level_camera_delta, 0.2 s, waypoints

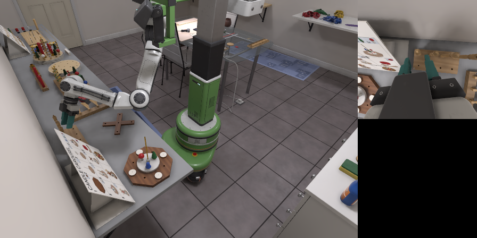R -580 757 821, -29 87 -40, -81 0 59, 38. Base. Camera 1718, 0 66 75, 100 -1 0

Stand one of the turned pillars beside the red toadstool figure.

R495505495500500501500 B500500500
